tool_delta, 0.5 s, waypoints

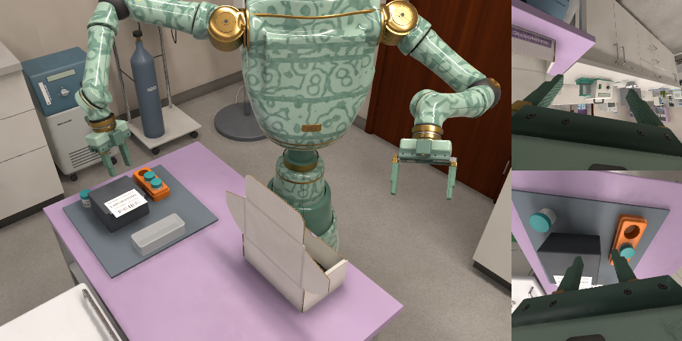R -387 802 1027, 18 97 -17, 53 5 85, 49. L 374 707 806, -18 62 -76, 90 -21 -39, 110. Base. Camera 911, 0 62 78, 100 1 0

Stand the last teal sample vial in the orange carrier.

R556417500489526450503 L500500500 B500500500
